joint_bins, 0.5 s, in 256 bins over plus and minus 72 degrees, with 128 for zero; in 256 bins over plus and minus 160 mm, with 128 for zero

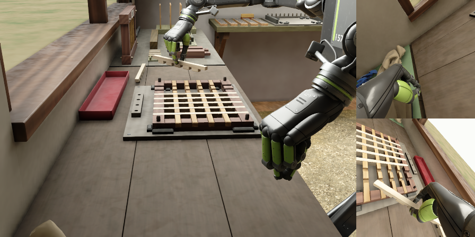R joints 32 91 -36 91 113 -56 -41, 429 -481 83, 0 -1 -100, 83 56 -1, 2, tips 15 35 124, 16 59 125, 7 45 62, -10 42 56, -22 42 51. L joints 98 84 -102 121 64 -58 45, 443 356 85, -1 -1 -100, -100 -1 1, 0, tips 14 -38 123, 19 -49 125, 6 -44 68, -10 -41 60, -21 -40 55. Torso joints 371. Base. Camera 706 836 378, -19 -91 -36, -98 20 -1

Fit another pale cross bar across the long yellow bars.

142 115 123 138 126 110 114 0 128 128 128 128 128 128 128 128 128 128 128 128 128 128 128 128 128 128 128 128 128 128 0 128 128 128 128 128 128 128 128 128 128 128 128 128 128 128 128 128 128 128
